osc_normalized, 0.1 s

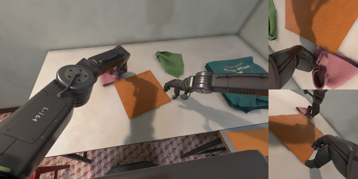R 446 -249 863, -4 7 -100, 91 42 -1, 44, tips 13 11 105, 18 68 105, 4 68 105, -11 68 102, -23 70 92. L 671 18 840, 39 64 -67, -18 76 62, 1, tips 15 -33 105, 18 -48 105, 6 -46 107, -11 -44 103, -25 -46 93. Base. Head -9 54. Camera 126 -14 1398, 57 -9 -81, -15 -99 0

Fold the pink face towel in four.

[0.000, 0.000, 0.000, 0.000, 0.000, 0.000, -0.10, 0.000, 0.000, 0.000, 0.000, 0.000, 0.000, 0.000, 0.000, 0.000, 0.000, 0.000, 0.000, 0.000, 0.000, 0.000, 0.001, -0.019, -0.004, -0.056, -0.009, 0.014, 0.16, 0.000, 0.033, -0.001, -0.002, -0.027, -0.001, -0.001, -0.017, -0.004, 0.002, 0.002, -0.006, 0.006, -0.018, -0.002, 0.000, 0.000, 0.000, 0.000, 0.000]
